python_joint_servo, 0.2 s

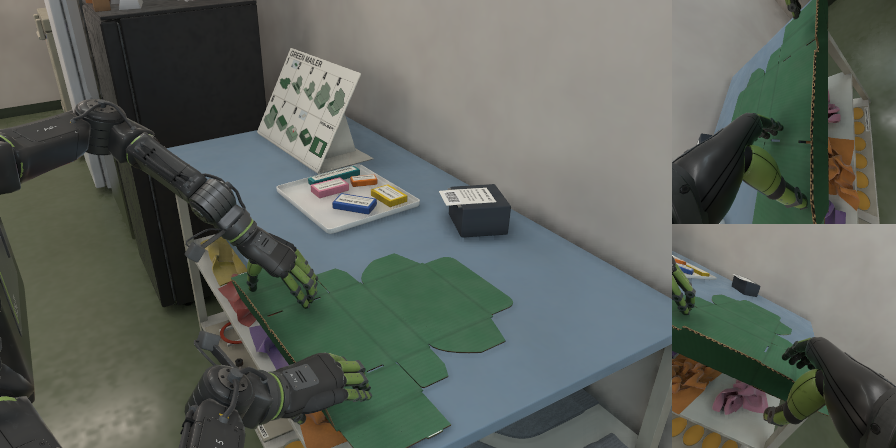R joints 40 61 -72 129 -2 -55 91, 454 -167 799, 36 25 -90, 93 0 37, 78, tips 15 0 124, 21 93 125, 4 93 125, -12 93 122, -27 95 107. L joints 85 45 -107 107 53 -41 24, 503 130 784, 17 17 -97, -62 78 3, 96, tips 15 12 123, 21 -106 124, 4 -106 125, -13 -107 122, -28 -104 102. Torso joints 343. Base. Camera 190 -745 1437, 39 78 -48, 88 -47 -3
right.servo_j([0.700, 1.071, -1.256, 2.254, -0.041, -0.952, 1.595])
right.gripper.move(0.078)
right.move_thumb(0.015, 0.000, 0.124)
right.move_index(0.021, 0.093, 0.125)
right.move_middle(0.004, 0.093, 0.125)
right.move_ring(-0.012, 0.093, 0.122)
right.move_little(-0.027, 0.095, 0.107)
left.servo_j([1.488, 0.784, -1.865, 1.867, 0.918, -0.724, 0.414])
left.gripper.move(0.096)
left.move_thumb(0.015, 0.012, 0.123)
left.move_index(0.021, -0.106, 0.124)
left.move_middle(0.004, -0.106, 0.125)
left.move_ring(-0.013, -0.107, 0.122)
left.move_little(-0.028, -0.104, 0.102)
torso.move(0.343)
base.move(0.000, 0.000, 0.000)

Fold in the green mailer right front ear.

right.servo_j([0.702, 1.069, -1.255, 2.251, -0.038, -0.951, 1.592])
left.servo_j([1.453, 0.786, -1.870, 1.860, 0.862, -0.719, 0.460])
left.move_index(0.021, -0.105, 0.124)
